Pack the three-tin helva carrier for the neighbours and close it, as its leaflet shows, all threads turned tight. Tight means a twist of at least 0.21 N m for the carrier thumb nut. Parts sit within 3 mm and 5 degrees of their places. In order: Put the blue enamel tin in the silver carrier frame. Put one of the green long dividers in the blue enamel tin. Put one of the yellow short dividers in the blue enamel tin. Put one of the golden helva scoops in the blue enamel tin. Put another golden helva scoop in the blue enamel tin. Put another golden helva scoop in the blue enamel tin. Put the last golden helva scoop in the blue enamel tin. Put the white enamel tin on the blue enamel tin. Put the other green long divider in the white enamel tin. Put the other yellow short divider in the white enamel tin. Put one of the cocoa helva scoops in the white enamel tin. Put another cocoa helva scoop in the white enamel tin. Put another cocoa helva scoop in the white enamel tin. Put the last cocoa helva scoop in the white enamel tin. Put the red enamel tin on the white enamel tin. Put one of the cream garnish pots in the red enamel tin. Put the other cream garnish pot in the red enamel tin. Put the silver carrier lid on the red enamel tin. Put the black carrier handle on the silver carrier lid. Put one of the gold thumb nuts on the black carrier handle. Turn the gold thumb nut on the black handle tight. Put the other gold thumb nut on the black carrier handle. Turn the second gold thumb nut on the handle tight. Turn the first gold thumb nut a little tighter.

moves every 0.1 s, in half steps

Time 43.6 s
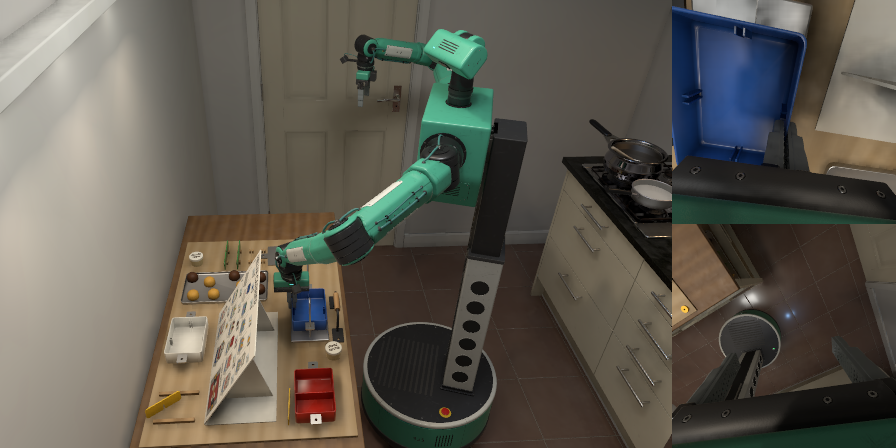C535 R534717775500600500525500597110e615686816 L473816579500600500400500492002e515703521

L504508499
L503500499
hold
hold
L503500499500500500511
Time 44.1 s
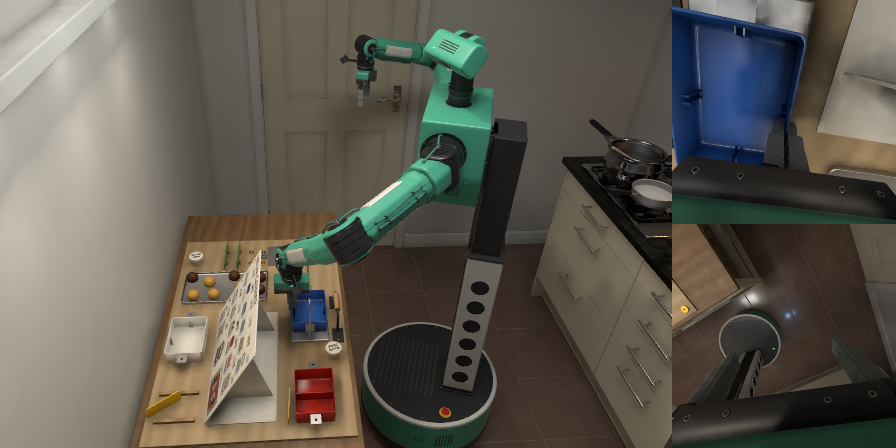C535 R534717775500600500525500597110e615686816 L473817579500600500400500492002e514704521

hold
hold
hold
L502498501
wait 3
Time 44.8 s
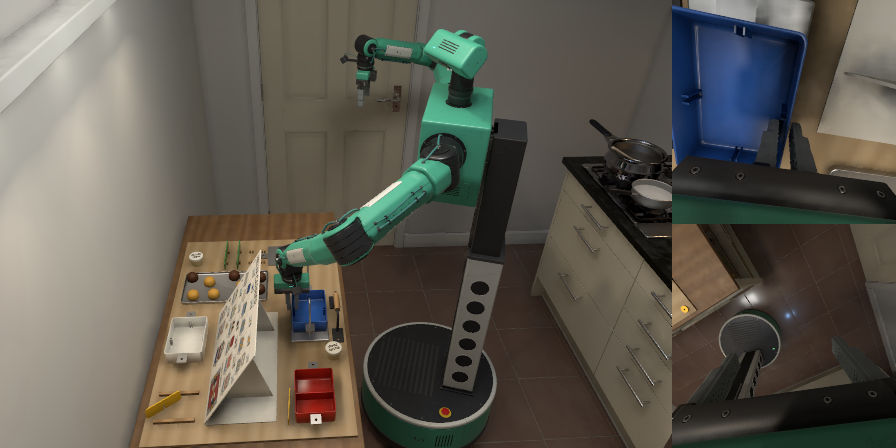C535 R534717775500600500525500597110e615686816 L473818579500600500400500492013e514704521

L503476499
L503448499
L501420498
L501400498
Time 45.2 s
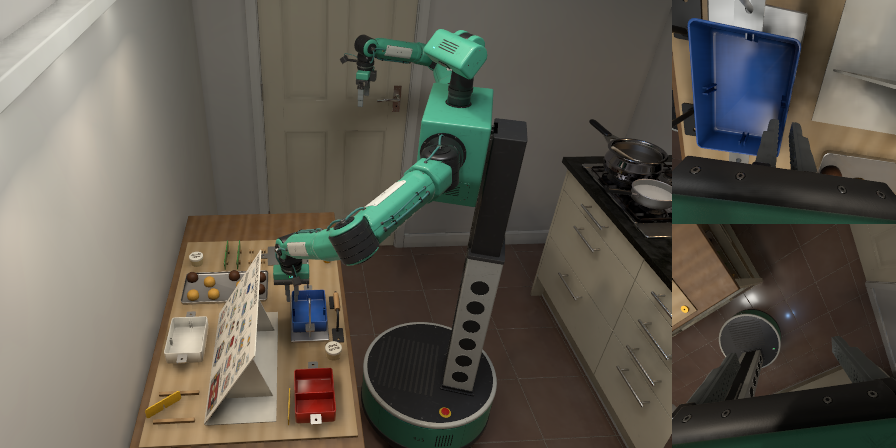C535 R534717775500600500525500597110e615686816 L473805579500600500400500492013e518700518

L500382500
L502374501
L502372501e528466478
Re496498499 L503372499e526466483
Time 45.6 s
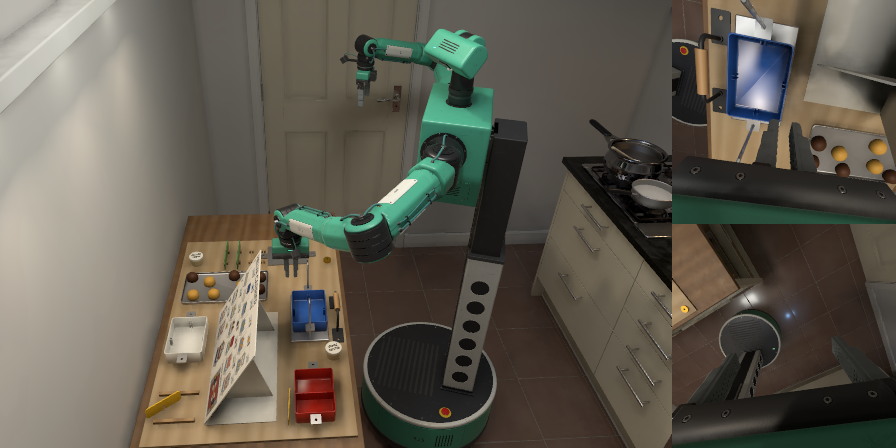C535 R534717775500600500525500597110e615685816 L473779579500600500400500492013e526693511

L501374498e521472488
L503380499e518476491
L502392501e510480495
L502410501e505488497
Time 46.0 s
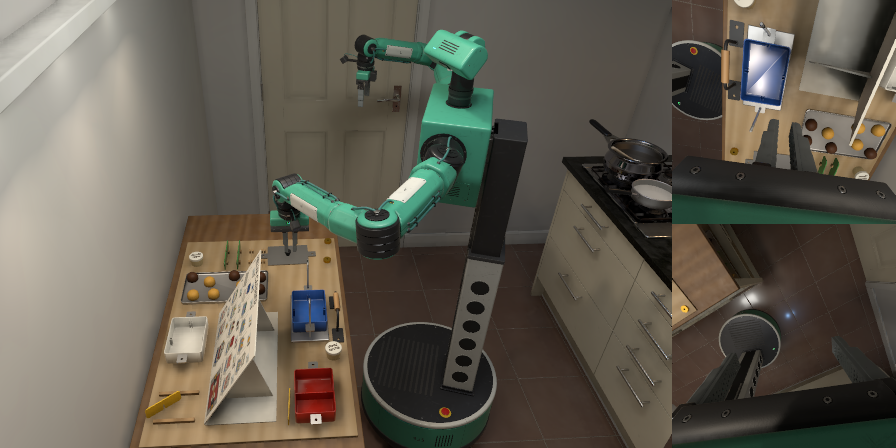C535 R534717775500600500525500597110e615685816 L473755579500600500400500492013e531688508

L502432501e499486502
L502452501e497486503
L503474499e497498501
L503490499e497500501
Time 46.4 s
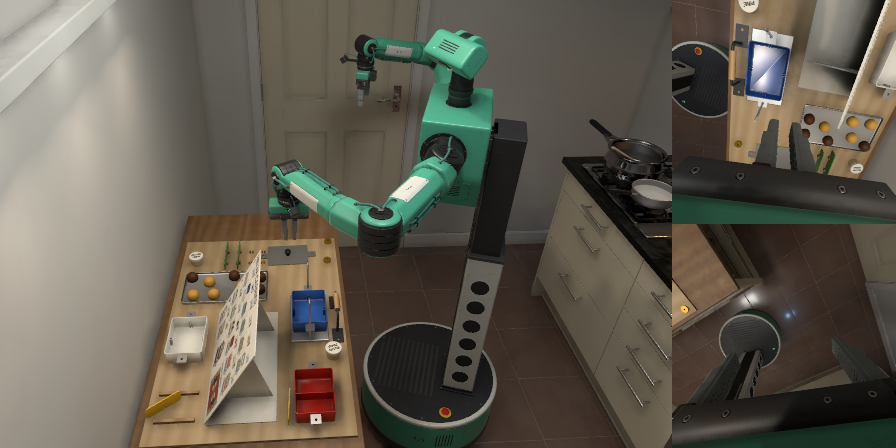C535 R534717775500600500525500597110e615685816 L473747579500600500400500492013e532687508

hold
hold
B500501499
B499507495
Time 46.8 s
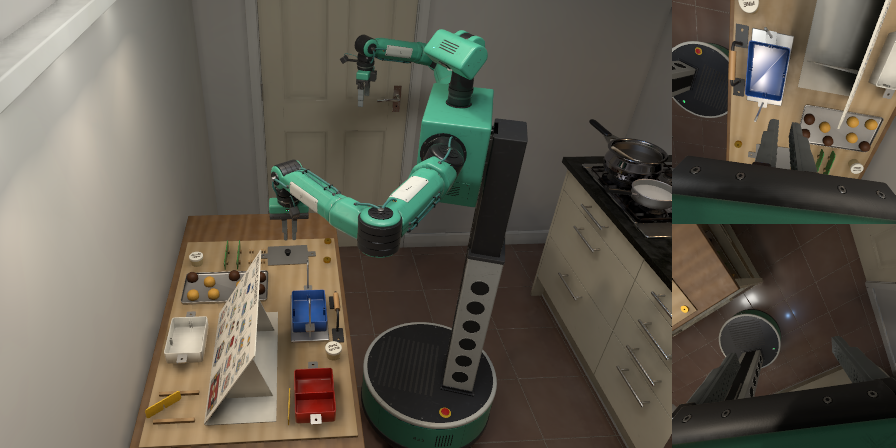C535 R534717775500600500525500597110e615685816 L473747580500600500400500492013e532686508

B498519487
B496533478
B495546470
B495555464
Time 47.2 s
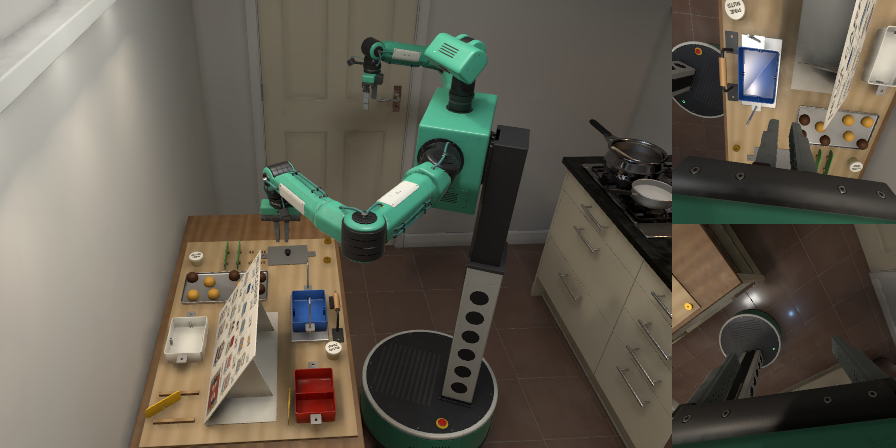C535 R541717766500600500532500595110e623685803 L466746575500600500400500499013e522687500

B495560460
B495562459
B495560460
B495555462
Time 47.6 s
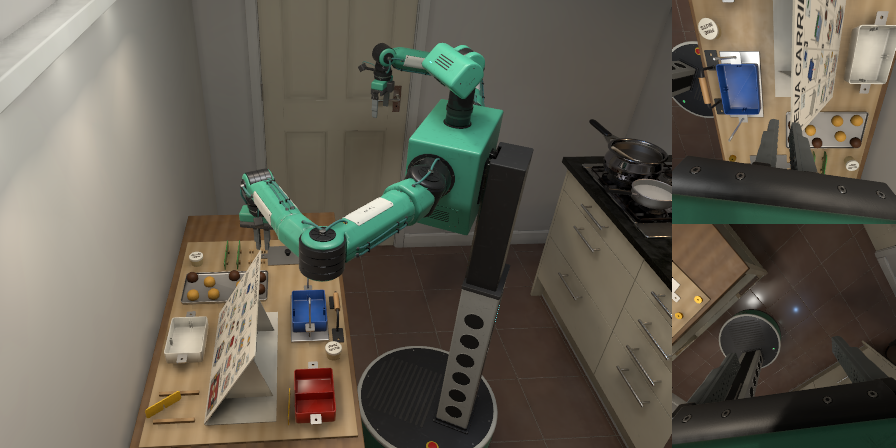C535 R550716747500600500543500590110e636685775 L453747567500600500401500511013e499686487

B495547468
B496537475
B497524484
hold
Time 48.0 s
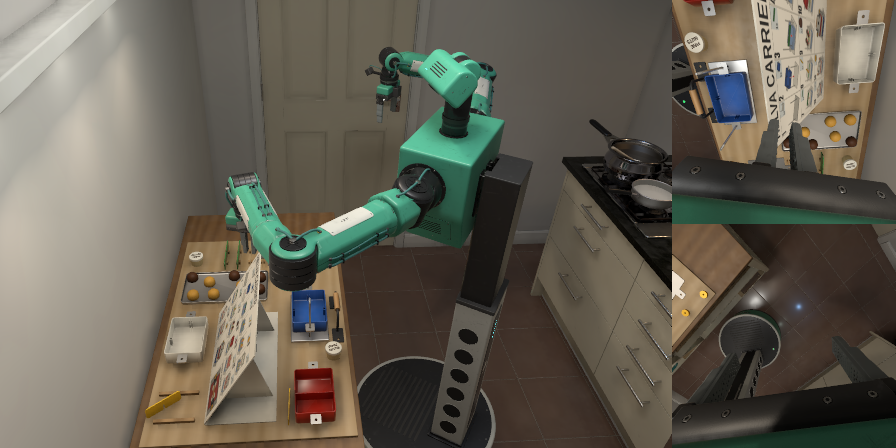C535 R554716736500600500549500587110e643685757 L445747563501600501402500518013e484686480

hold
hold
hold
hold
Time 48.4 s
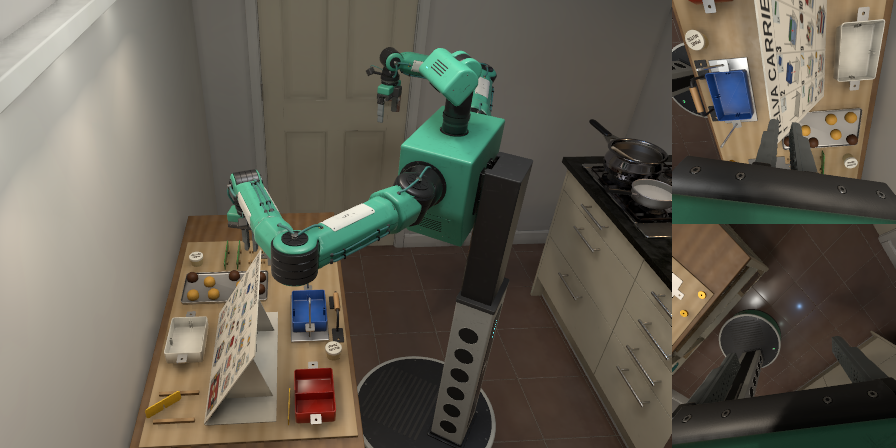C535 R555717739500600500549500587110e643685757 L446746565500600500402500517013e484686480

hold
hold
hold
hold
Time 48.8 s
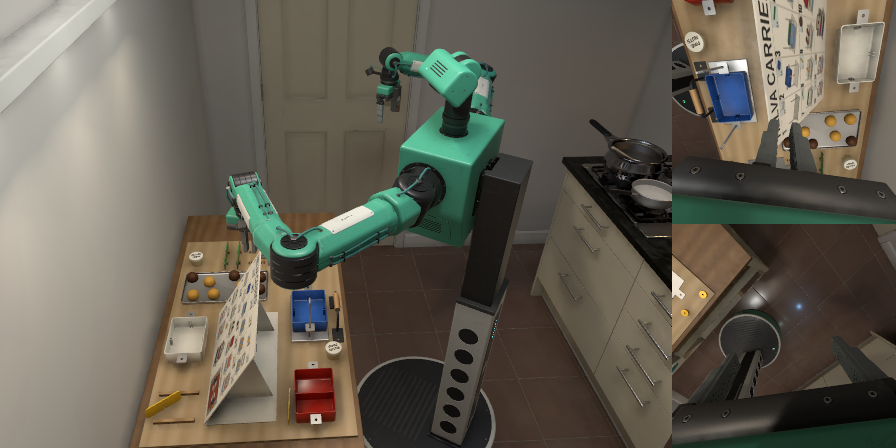C535 R554717737500600500549500587110e643685756 L446747564500600500402500517013e484686480

hold
hold
L496510520500500500504
L488526544
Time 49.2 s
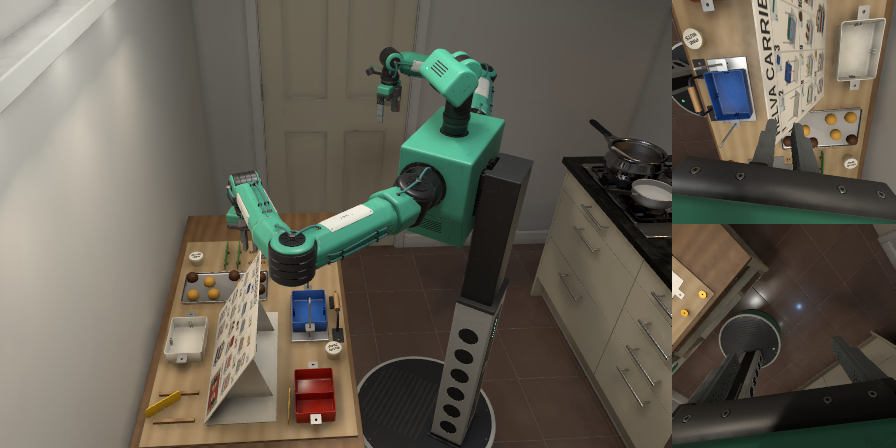C535 R555716737500600500549500587110e643685757 L445748567500600500402500518017e483686482

L478540575503496499500
L471550596504494499500
L470558608506492500500
L470560614510490501500e439510598
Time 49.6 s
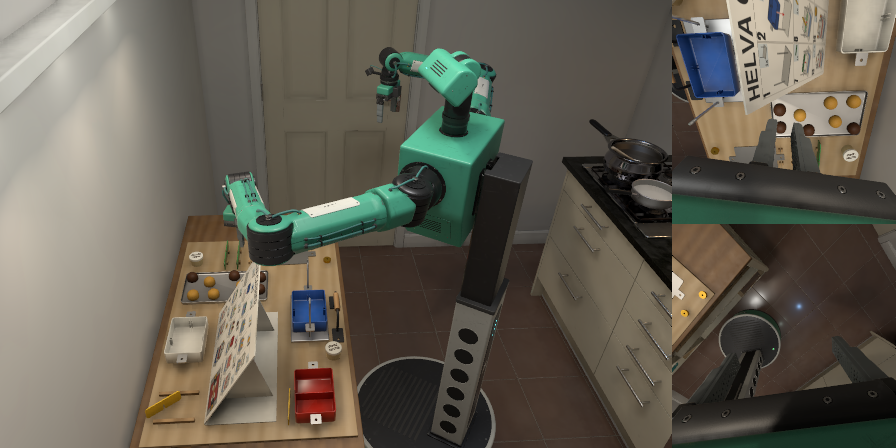C535 R554717738500600500549500587110e643685757 L438760588501600503401501513017e470686498

L469560616511488499500e444510602
L467560615511488499500
L465562617512488502500
L464562619512486502500
